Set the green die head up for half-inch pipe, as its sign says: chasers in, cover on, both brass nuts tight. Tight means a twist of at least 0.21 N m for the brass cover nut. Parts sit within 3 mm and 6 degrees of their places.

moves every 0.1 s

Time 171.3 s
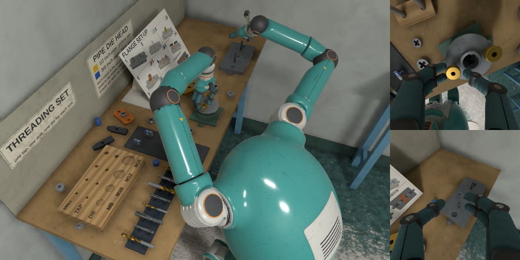C548 R548692576482564574597499525037t500473645i512526646m488526646e626679509 L508718488500600500575500566030t500524646i512477646m488477646e475655422

L499499500500475500500
L499500500500476500500e516484495
L499499501501481500500e525477493
L500498501501490500500
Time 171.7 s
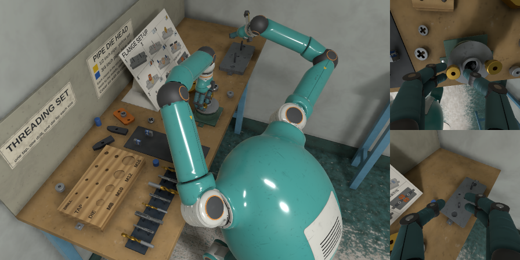C548 R549692576482564574597499525037t500473645i512526646m488526646e626679509 L508718489500600500552500586030t500524646i512477646m488477646e481648420

hold
hold
hold
hold
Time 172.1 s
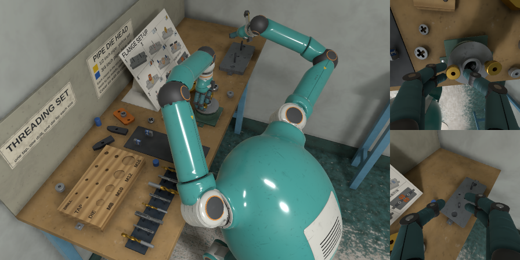C548 R548692576482564574597499525037t500473645i512526646m488526646e626679509 L508718489501600500551500586030t500524646i512477646m488477646e482648419

Lt500495500i500504500m500504500
L499500499500501500500m500505500
L499500499500502500500t500494500i500504500
L500500500500504500500t500496500i500504500m500499500
